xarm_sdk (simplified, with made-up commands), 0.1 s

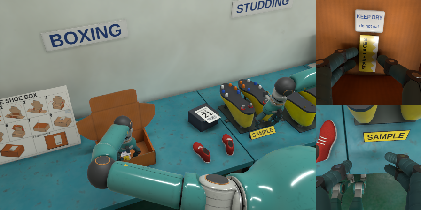R 438 -218 139, 25 1 -97, -1 -100 -1, 55, tips 0 -37 145, 12 35 147, -12 36 147. L 556 395 29, 12 0 -99, 1 -100 0, 35, tips 0 24 146, 12 -26 147, -12 -30 146. Base. Camera -301 485 949, 77 -22 -59, -32 -95 -6
right.set_servo_cartesian([437.8, -218.2, 139.1, -179.5, -14.2, -0.6])
right.set_gripper_position(372)
right.move_thumb(0.0, -36.7, 145.5)
right.move_index(11.5, 35.4, 147.0)
right.move_middle(-11.5, 35.9, 146.8)
left.set_servo_cartesian([556.2, 395.0, 29.0, -179.9, -7.2, 0.4])
left.set_gripper_position(235)
left.move_thumb(0.0, 24.3, 145.5)
left.move_index(11.5, -25.5, 147.1)
left.move_middle(-11.5, -29.6, 145.8)
base.move(0.0, 0.0, 0.0)

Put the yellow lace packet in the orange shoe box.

right.set_servo_cartesian([437.0, -249.2, 139.1, -179.7, -14.2, -0.5])
right.set_gripper_position(371)
right.move_thumb(0.0, -36.2, 145.5)
left.set_servo_cartesian([554.0, 395.3, 63.0, -179.9, -7.2, 0.4])
left.set_gripper_position(310)
left.move_thumb(0.0, 32.3, 145.5)
left.move_index(11.5, -31.5, 147.1)
left.move_middle(-11.5, -34.1, 145.8)
